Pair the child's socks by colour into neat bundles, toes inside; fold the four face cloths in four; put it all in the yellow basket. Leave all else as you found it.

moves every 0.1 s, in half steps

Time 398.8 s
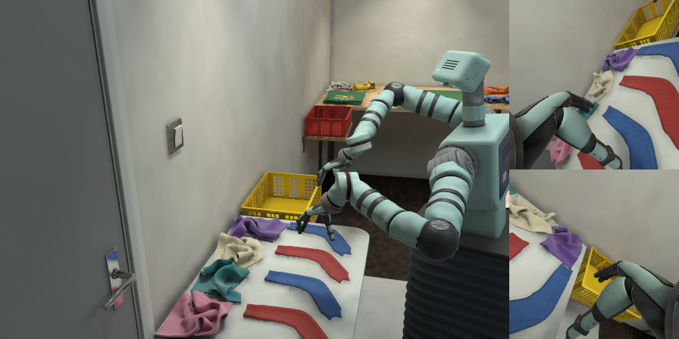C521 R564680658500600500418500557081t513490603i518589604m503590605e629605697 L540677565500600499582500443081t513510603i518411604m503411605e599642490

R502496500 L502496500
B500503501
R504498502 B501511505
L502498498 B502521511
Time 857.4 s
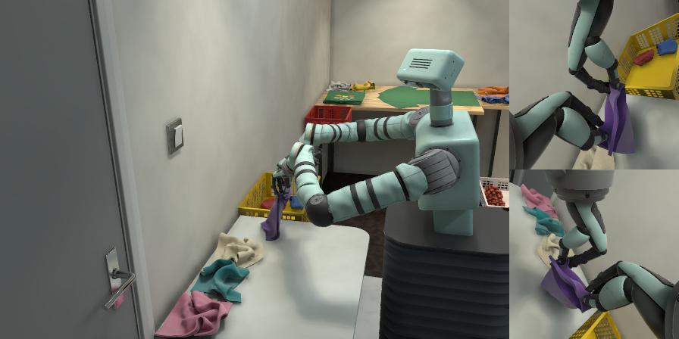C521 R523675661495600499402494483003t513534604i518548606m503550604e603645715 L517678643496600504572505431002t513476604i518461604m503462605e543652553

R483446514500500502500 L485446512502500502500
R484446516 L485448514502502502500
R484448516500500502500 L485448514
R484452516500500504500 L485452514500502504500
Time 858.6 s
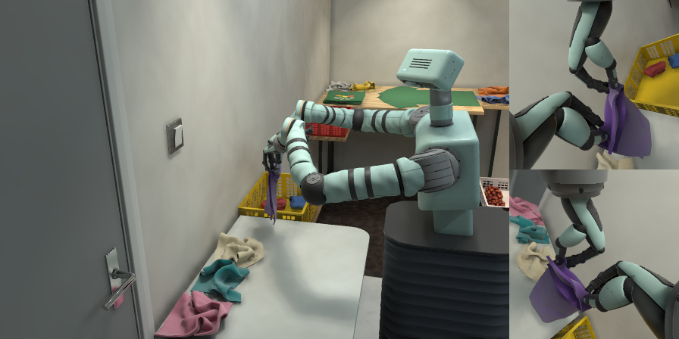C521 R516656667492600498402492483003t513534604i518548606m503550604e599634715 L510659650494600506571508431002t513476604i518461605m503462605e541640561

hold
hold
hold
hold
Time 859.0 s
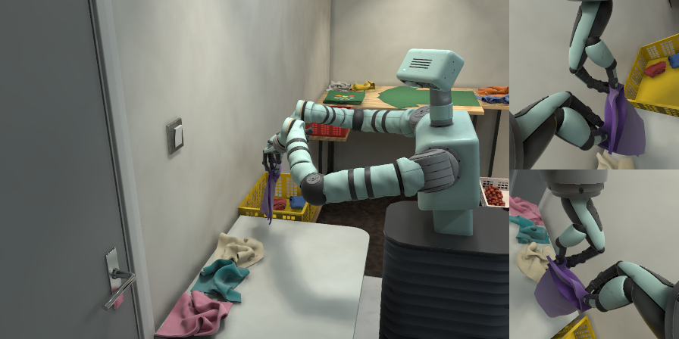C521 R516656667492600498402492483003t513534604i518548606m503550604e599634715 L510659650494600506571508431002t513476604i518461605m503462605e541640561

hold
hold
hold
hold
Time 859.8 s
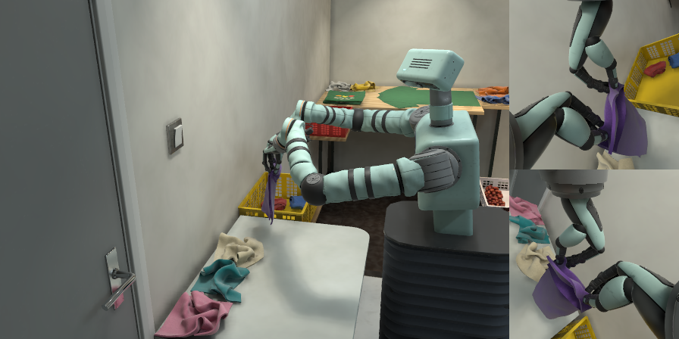C521 R516656667492600498402492483003t513534604i518548606m503550604e600634715 L510659650494600506571508431002t513476604i518461605m503462605e541640561

hold
hold
hold
hold
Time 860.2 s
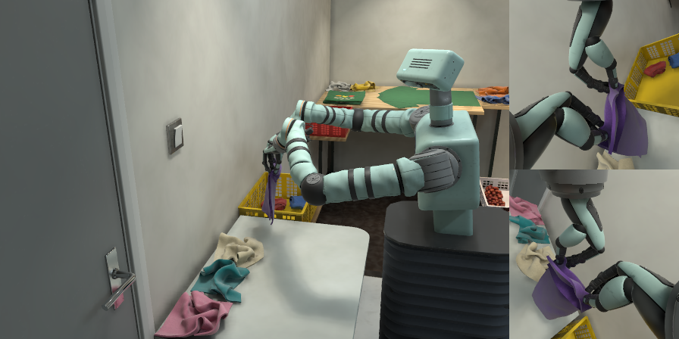C521 R516656667492600498402492483003t513534604i518548606m503550604e600634715 L510659650494600506571508431002t513476604i518461605m503462605e541640561

hold
hold
B500498500
B500490500
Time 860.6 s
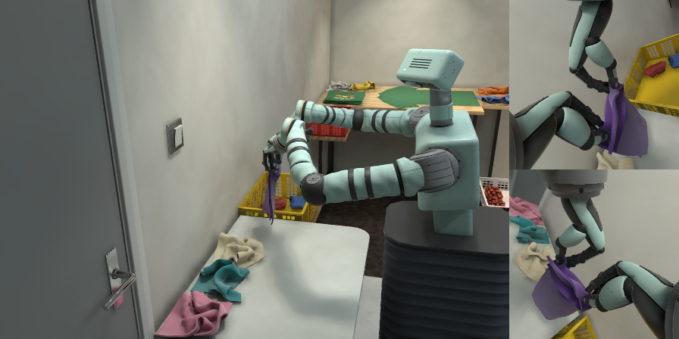C521 R516656667492600498402492483003t513534604i518548606m503550604e600634715 L510659650494600506571508431002t513476604i518461605m503462605e541640561

B500478500
B500466500
B501455500
B501446500
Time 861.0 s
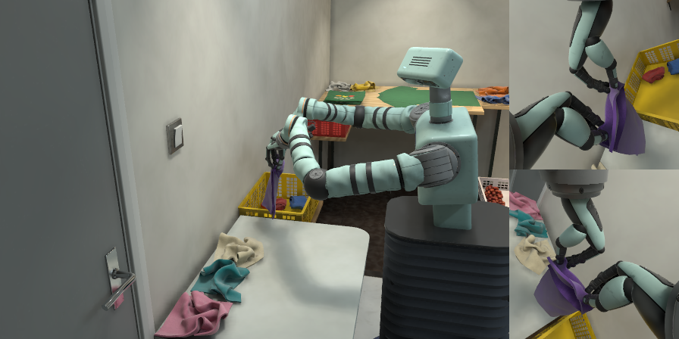C521 R520656680492600499402492482003t513534604i518548606m503550604e604634729 L514659663494600506571509431002t513476604i518461605m503462605e545640575

B501441500
B501439501
B500440501
B500443500
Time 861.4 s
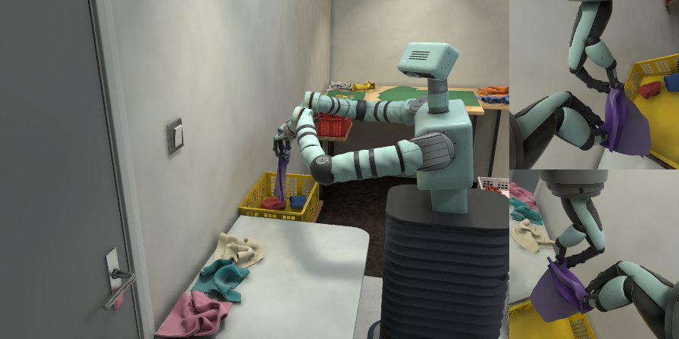C521 R527656707492600498402492482003t513534604i518548606m503550604e611634754 L522659689494600506572508431002t513476604i518461605m503462605e553640600

B501450500
B501459500
B500470500
B500482500
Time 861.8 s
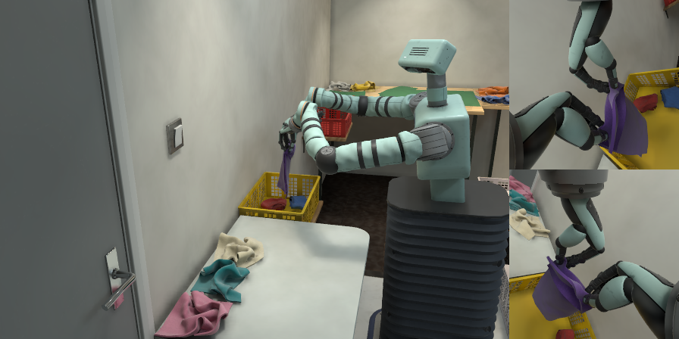C521 R533656726492600498402491482003t513534604i518548606m503550604e616634772 L527659708494600505572508431002t513476604i518461605m503462605e558640618

hold
hold
hold
hold
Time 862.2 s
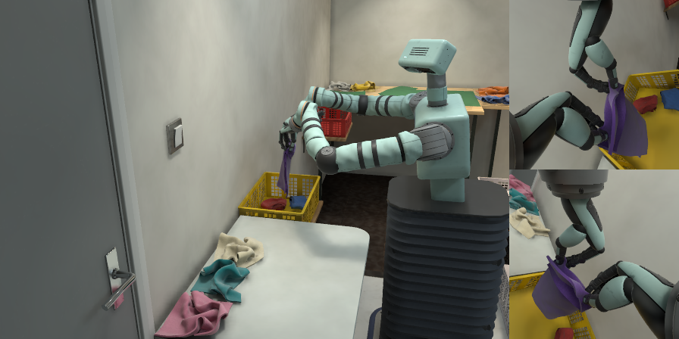C521 R533656725492600499402492482003t513534604i518548606m503550604e617634773 L527659707494600506572509431002t513476604i518461605m503462605e558640619

hold
hold
hold
hold
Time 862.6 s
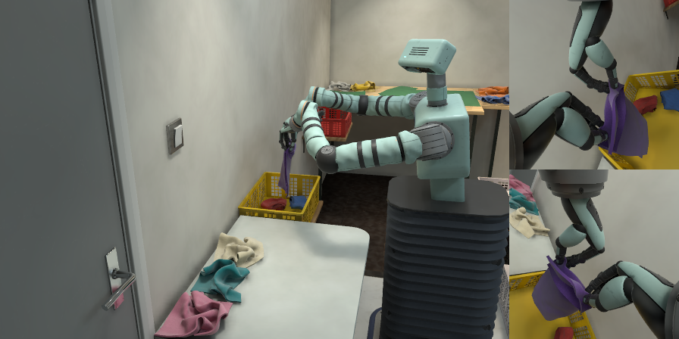C521 R533656727492600498402491482003t513534604i518548606m503550604e617634774 L528659709494600506572508431002t513476604i518461605m503462605e558640620

hold
hold
hold
hold
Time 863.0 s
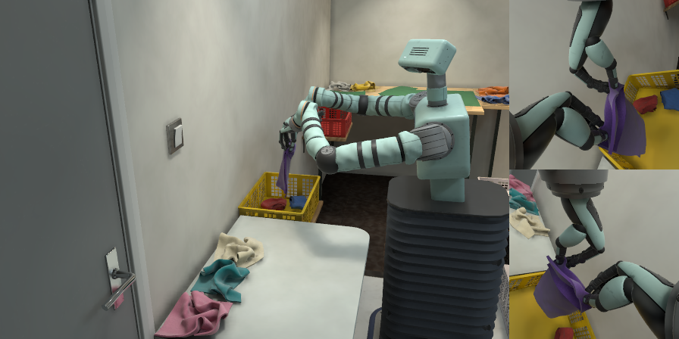C521 R533656726492600498402492482003t513534604i518548606m503550604e617634774 L527659708494600506572508431002t513476604i518461605m503462605e558640620

hold
R502506498e496506500 L502506498e498510502
R500524498e494518505 L500524498e494528503
R500540500500500498500e491530509 L500540498500500498500e490546503
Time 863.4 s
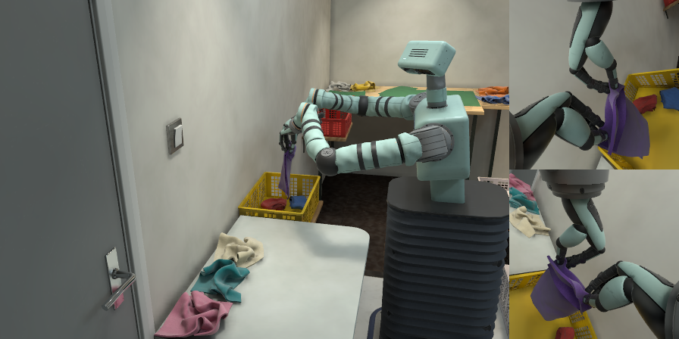C521 R533659726492600498402492482003t513534604i518548606m503550604e617636774 L527662708494600506572508431002t513476604i518461605m503462605e558643620

R498546500e491538511 L500548498e486554503
R500546500e491540511 L500546498e486554501
R504536498e491534511 L502536498e484548502
R506522497e489528511 L506522497e482538502
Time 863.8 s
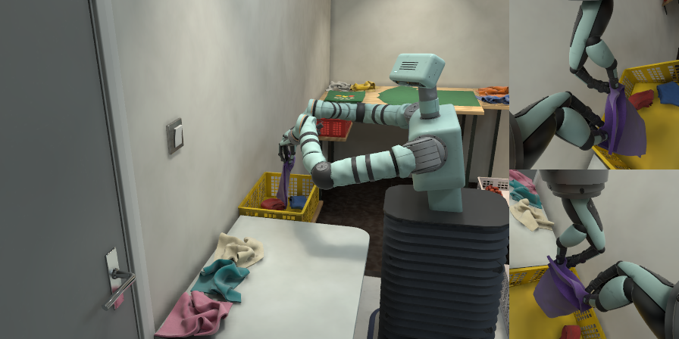C521 R533670726493600498402492482003t513534604i518548606m503550604e615644777 L527673709495600506572508431002t513476604i518461605m503462605e555655620

R506504497500500502500e491514509 L508506495500500502500e482522502
L506494495
R504492498
hold
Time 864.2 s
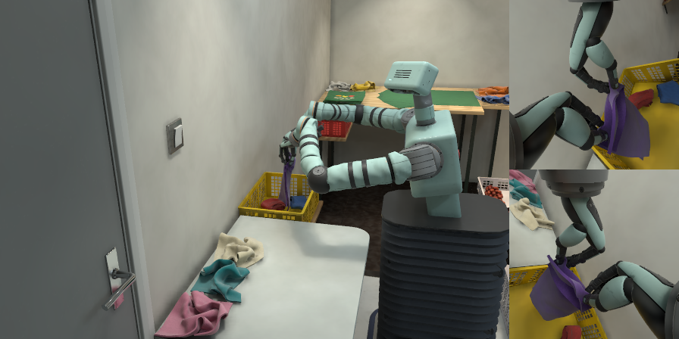C521 R533671726492600498402491482003t513534604i518548606m503550604e614645779 L527674708494600506572508431002t513476604i518461605m503462605e552657620

hold
hold
hold
hold
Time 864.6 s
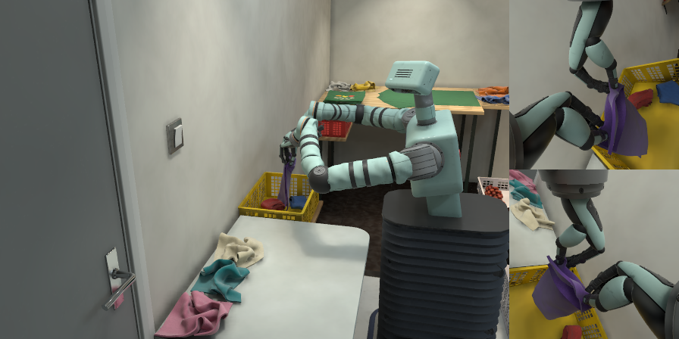C521 R533671726492600498402492482003t513534604i518548606m503550604e614646779 L527674708494600506572508431002t513476604i518461605m503462605e552657620

L502496498
hold
hold
hold
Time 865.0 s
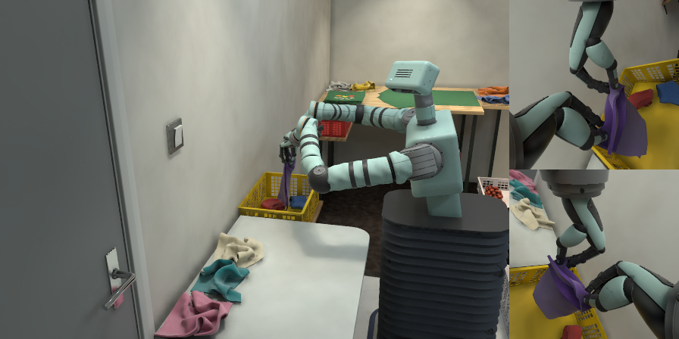C521 R533671726492600498402492482003t513534604i518548606m503550604e614646779 L528674708494600506572508431002t513476604i518461605m503462605e552657620

L502500498
R506504497 L508504497
R512512497 L512510495
R516518498502500500500 L515518494
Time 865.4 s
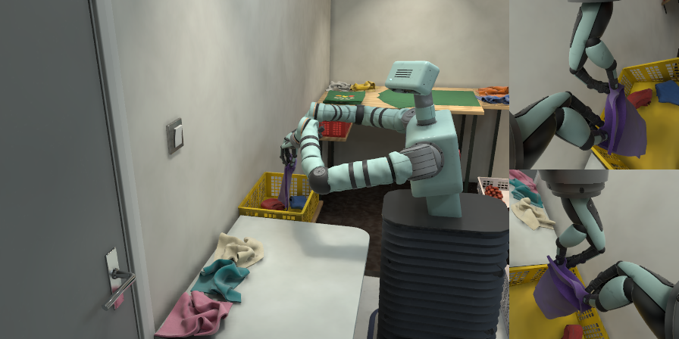C521 R534673726492600498402492482003t513534604i518548606m503550604e615646779 L528676708494600506572508431002t513476604i518461605m503462605e552658619

R518524496502500498500 L517524494500502498500
R516528496 L515528494498502498500
R514532499 L514532497
R512532501502502498500 L512534497500500498500
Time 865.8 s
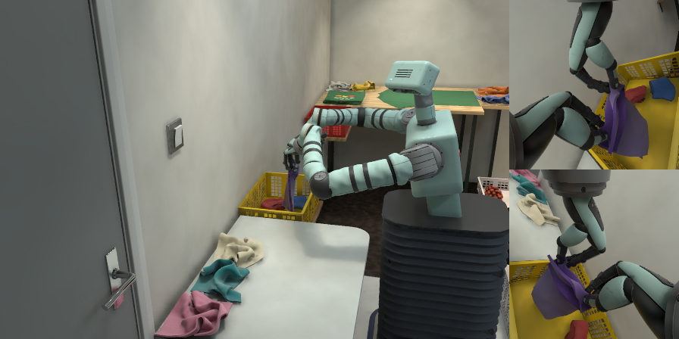C521 R537679725493600499402493482003t513534604i518548606m503550604e617650780 L532682708495600505571507430002t513476604i518461605m503462605e553662618

R510534499 L510534497
R506534497502500498500 L508532497498500498500
R502534500 L504532496
R498532500500500500500 L500532498500502500500
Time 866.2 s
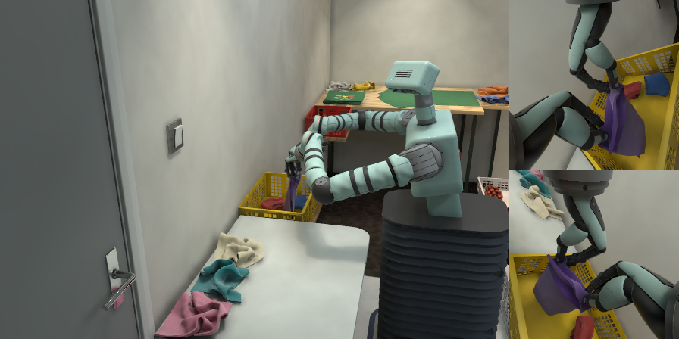C521 R538688726494600500402494483003t513534604i518548606m503550604e618654780 L533690707496600504572505430002t513476604i518461605m503462605e555667618

R496534500498500504500 L496534498502502502500
R492532503 L490534499504500504500
R488530505500500504500 L488532501504500504500
R484528504501500506500 L484528504505500506500
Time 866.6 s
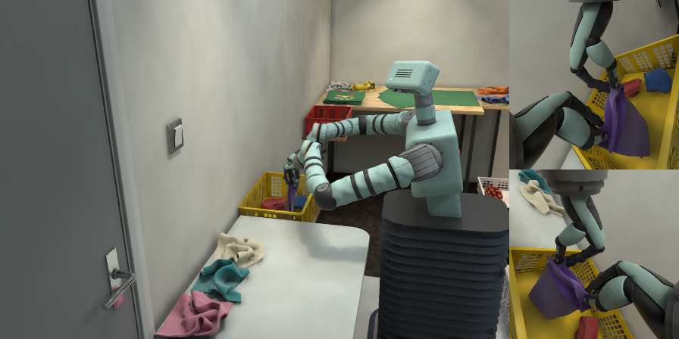C521 R536696726492600499402492483003t513534604i518548606m503550604e619659779 L531699708494600506571508430002t513476604i518461605m503462605e557672616

R482526504499500506500 L480526504
R479524508499502506500 L478524504504500504500
R477522508501502506500 L476522505505500506500
R475520507501500506500 L474520505505500506500
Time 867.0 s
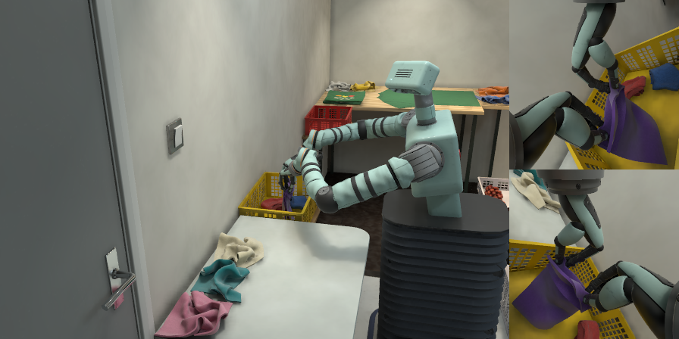C521 R531702728488599498402488483003t513534604i518548606m503550604e619664777 L526705710491599509571512431002t513476604i518461605m503462605e558674617

R473520507499500506500 L472520505504500504500
R471520509499500506500 L471520507504500504500
R471520509501500506500 L469520507505500506500
R473520507501500506500 L470520505505500506500
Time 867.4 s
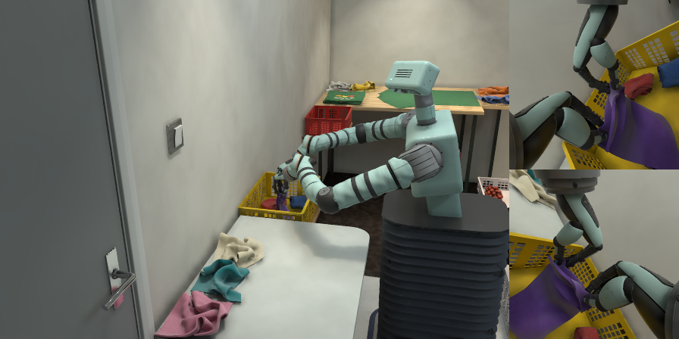C521 R524707730484599497403484483003t513534604i518548606m503550605e617668775 L519710712489599511571516431002t513476604i518461605m503462605e559675619

R473520509501500506500 L472520505505500506500
R473520507499500506500 L473520507
R475520507499500506500 L473520507504500504500
R477522508501500506500 L474522505505500506500
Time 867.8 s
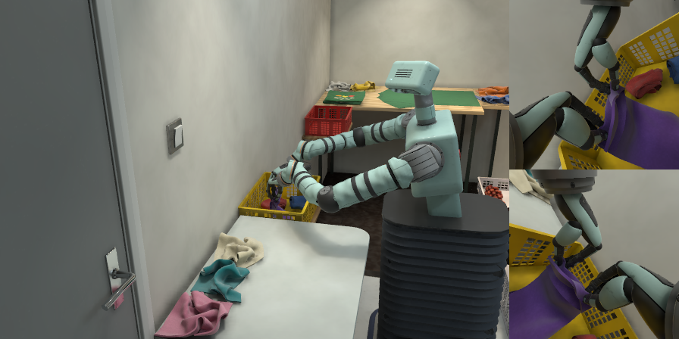C521 R518712732480598496403480483002t513534604i518548606m503550605e615671771 L512715714486598514570520432002t513476604i518460605m503462605e560676622

R477522508501500506500 L476522505505500506500
R477520507499500506500 L474522505505500506500
R475520507499502506500 L474522505505500506500
R475522507501502506500 L474520505
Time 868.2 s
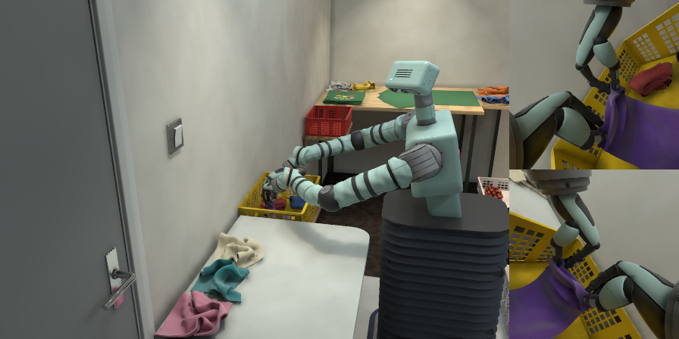C521 R512718734477597496404476484002t513534604i518548606m503550605e612673768 L506721716483597517569524432002t513476604i518460605m503462605e561677626

R477522507501500506500 L475520507504500504500
R477520508499500506500 L475520507505500506500
R477520507499500506500 L476520505505500506500
R479518506501500506500 L478520504
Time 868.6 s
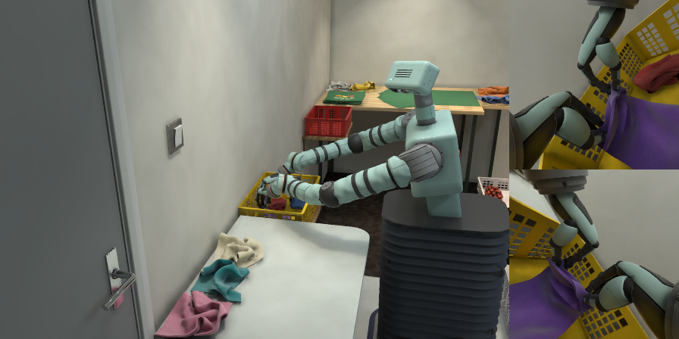C521 R506724736473596495405472484002t513534604i518548606m503550605e609675763 L500727718481596520569528433002t513475604i518460605m503462605e563676632

R482516504501500506500 L480516504502500504500
R486512503 L486510501502500504500
R490508503500502504500 L490506501502500504500
R496502500
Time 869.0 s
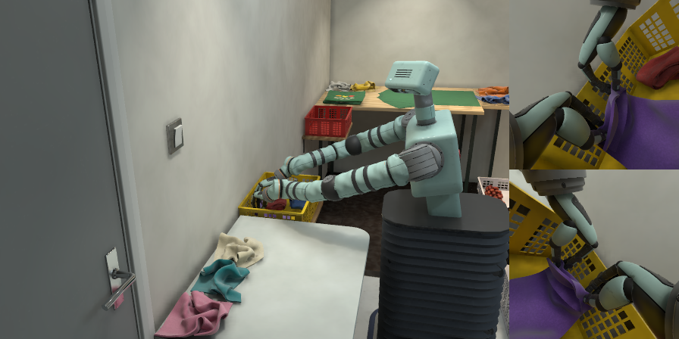C521 R502728737470595495406469484002t513534604i518548606m503550605e607676759 L496731719479595521568530433002t513475604i518460605m503462605e566673640

hold
L506494495
hold
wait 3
R506496497
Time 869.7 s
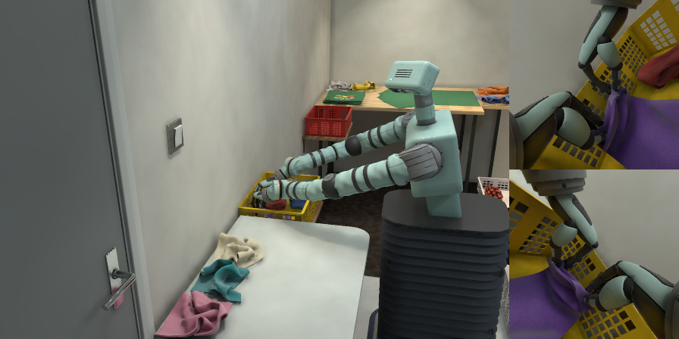C521 R501728737469595495406469484002t513534604i518548606m503550605e607676759 L495731719478595521568530433002t513475604i518460605m503462605e566673641

hold
hold
R504494498
R510492495502500496500 L510492495498500498500
R515492494501500492500 L515488494496500496500
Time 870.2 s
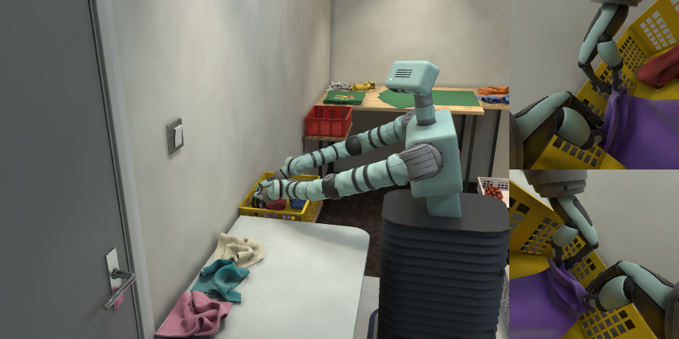C521 R502728737471595496406470484002t513534604i518548606m503550605e607676760 L496731719479596521568529433002t513475604i518460605m503462605e566673641

R519490494501500490500 L521486494493500493500
R523490493503500488500 L523486492491500491500
R527492493503500486500 L527488493491500489500
R529492491502498484500 L527490491489500487500
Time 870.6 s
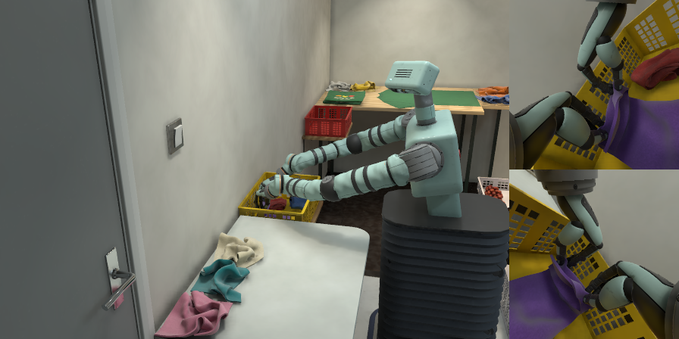C521 R507727736479598497404479484002t513534604i518548606m503550605e608674762 L500729718485598515570521432002t513476604i518461605m503462605e564673637

R529494489504498483500 L529492491489500487500
R529496489504500483500t502520491 L529494491489500489500
R529500489502500484500 L527498489489500489500
R527504489502500484500 L527500489489502489500t501477493
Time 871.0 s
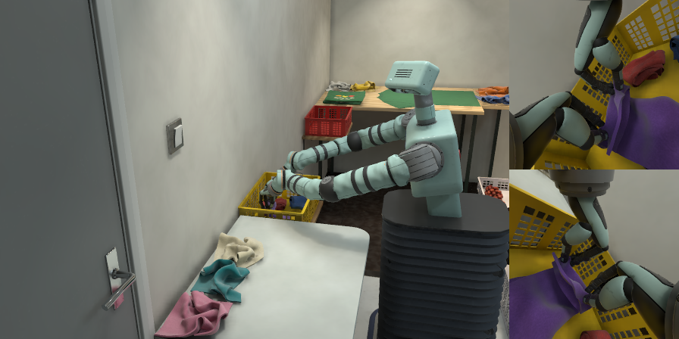C521 R514727734492600499402492483002t513534604i518548606m503550604e609673764 L506729717494600506571508430002t513476604i518461605m503462605e563673636

R525506491503500486500 L525502491491502489500
R523506492503500488500e494492499 L521504492491500491500
R519506492501500490500 L519504494491500493500t502477492
R515504494501500492500 L515502494495500494500
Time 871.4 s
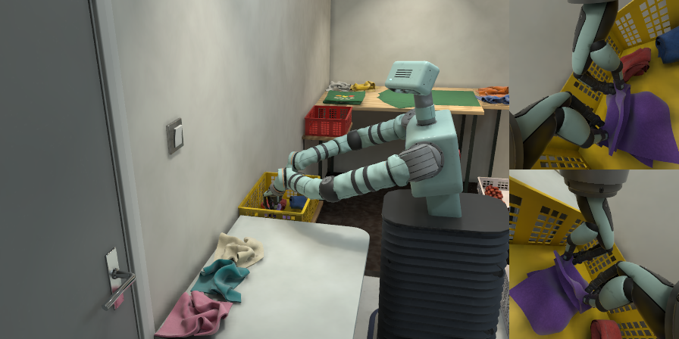C521 R518729733501600500401501483002t513534604i518548606m503550604e608671765 L511731715501600499571498430001t514475605i518460605m503462605e564673636

L510500495498500496500
hold
R502496498
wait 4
L504494498
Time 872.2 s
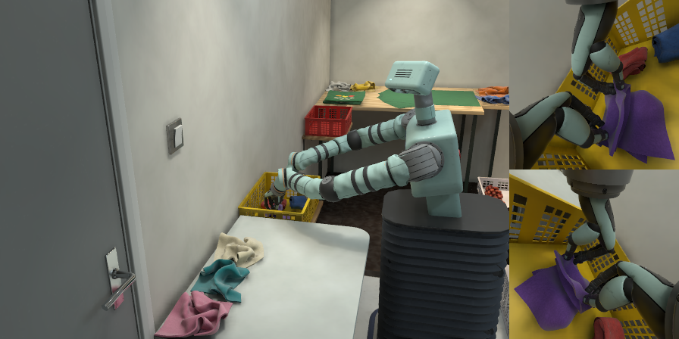C521 R519730732503600501402503483002t513534604i518548606m503550604e608671765 L512731715503600498571496430001t514475605i518461605m503462605e564673637

hold
hold
L504496496
hold
R500490498 L504490496e496492500
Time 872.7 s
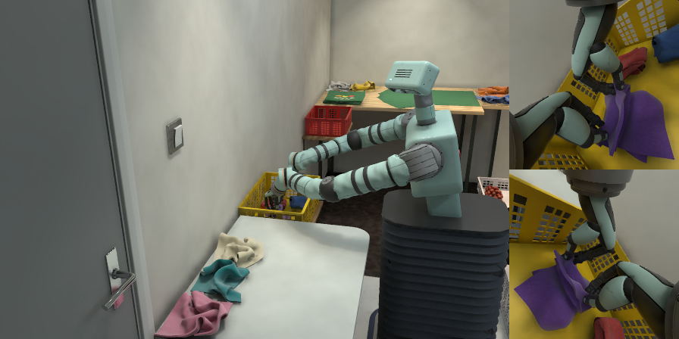C521 R519730732503600501402503483002t513534604i518548606m503550604e608671765 L512731715503600498571496430001t514475605i518460605m503462605e564673636

R500480498 L504480496e493488495
R502468496500500502500 L501468494502500502500
R503458494 L503460494502500504500
R503450494498500504500 L505454491502500504500
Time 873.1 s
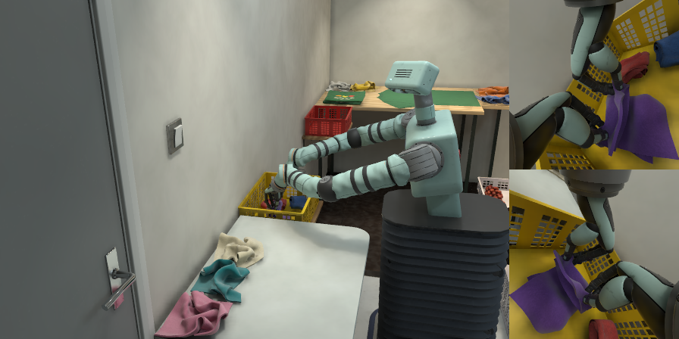C521 R519724732502600501401502483002t513534604i518548606m503550604e608669766 L512725714501600499571498430001t514475605i518460605m503462605e561671633

R503446494498500504500 L507448489504500502500
R503444494500500504500 L507446489504500502500
R506444495500500504500 L507448491502500504500
R508448495498500504500 L509450493502500502500
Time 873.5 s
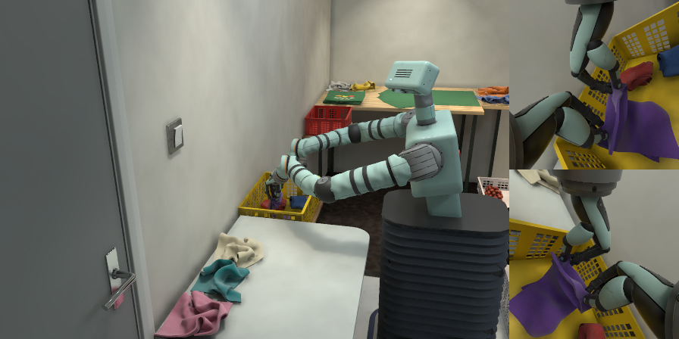C521 R520712731498600500401498483002t513534604i518548606m503550604e609664769 L513714713498600501571502430001t514475605i518460605m503462605e558669627

R506448497 L514450495502500502500
R510448497500500502500 L515448492502500502500
R517446494500500502500 L519448490
R523448492 L525448489
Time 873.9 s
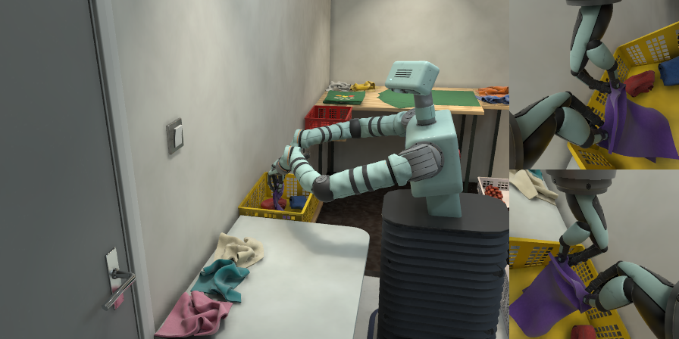C521 R522701730496600500402496483002t513534604i518548606m503550604e610659772 L516703712497600503571504430001t514475605i518460605m503462605e556667623

R529448491 L533448488500500500500
R535452488500500500500 L537452488e490482483
R541456488500500502500 L539456488502500500500
R543462487 L541462486
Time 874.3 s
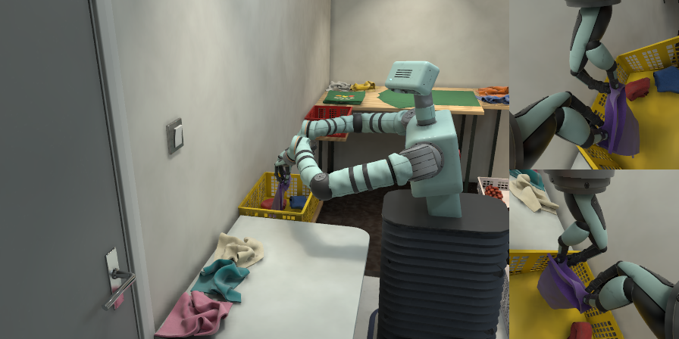C521 R529691728495600500402495483002t513534604i518548606m503550604e613654777 L523693709497600504572505430001t514475605i518460605m503462605e554663619

R543470487 L542470483500502500500
R543478487 L542478483
R541484486 L541484486
R537488488 L537488486
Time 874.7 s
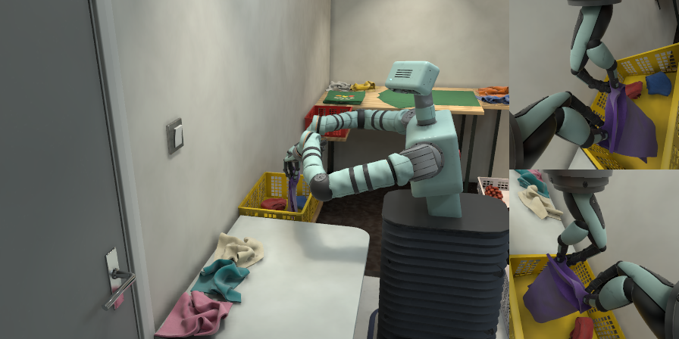C521 R538686725494600500402494483002t513534604i518548606m503550604e617651780 L532689707496600504571506430001t514475605i518460605m503462605e553662616

R531492491 L531492489
R521496494 L521494492
R512498495 L510496495
L504498498
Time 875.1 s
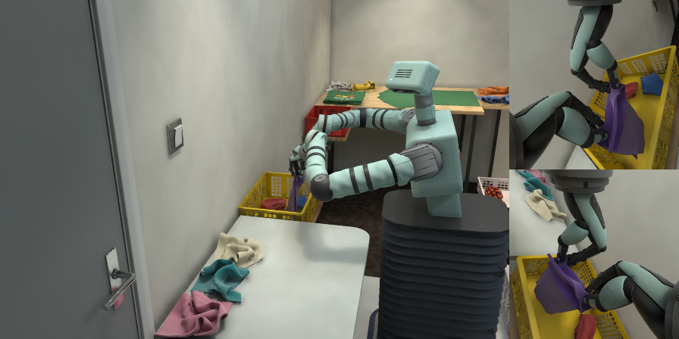C521 R543685723495600500402495483002t513534604i518548606m503550604e619650781 L537688705496600504571505430001t514475605i518460605m503462605e553662614

hold
hold
hold
hold
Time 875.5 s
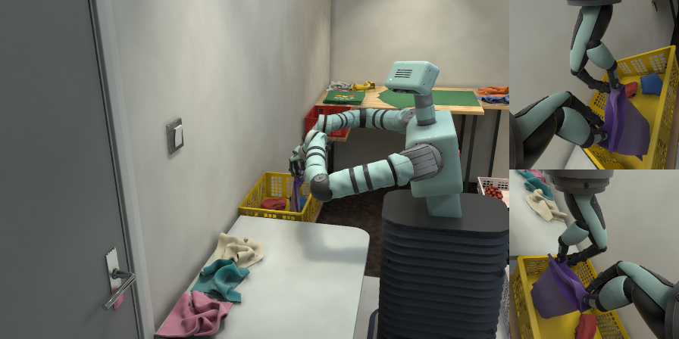C521 R543685723495600500402495483002t513534604i518548606m503550604e619650781 L537688705497600504571505430001t514475605i518460605m503462605e553662615

hold
hold
hold
hold
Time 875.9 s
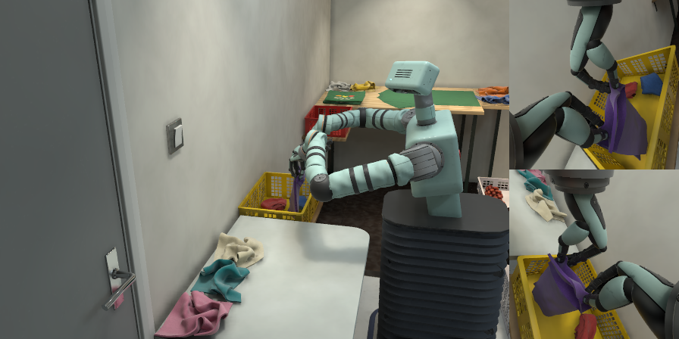C521 R543685723495600500402495483002t513534604i518548606m503550604e619650781 L537688705497600504571505430001t514475605i518460605m503462605e553662615

hold
hold
hold
hold
